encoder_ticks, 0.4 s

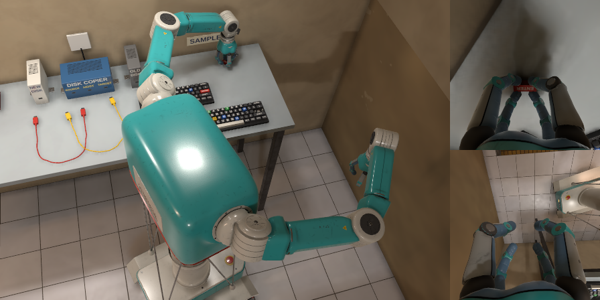R joints 74 39 -56 72 -103 98 107, 565 -211 933, 1 0 -100, -45 89 -1, 44, tips 0 -29 123, 29 0 124, 0 29 123, -29 0 123. L joints 57 76 -70 69 -84 72 -12, 481 560 836, 1 -1 -100, 97 -26 1, 21, tips 0 16 123, 17 0 123, 0 -18 123, -18 0 123. Torso joints 426. Base. Camera -267 -586 2194, 31 46 -83, 86 -50 5
2892,2493,1415,2863,878,3160,3265,44,0,-29,123,29,0,124,0,29,123,-29,0,123,2698,2916,1249,2828,1092,2866,1915,21,0,16,123,17,0,123,0,-18,123,-18,0,123,426,0,0,2048

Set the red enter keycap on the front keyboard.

2892,2493,1415,2862,878,3160,3264,44,0,-28,123,29,0,124,0,28,123,-29,0,123,2731,2949,1263,2910,1088,2910,1859,6,0,10,121,10,0,121,0,-12,121,-10,0,120,427,0,0,2048
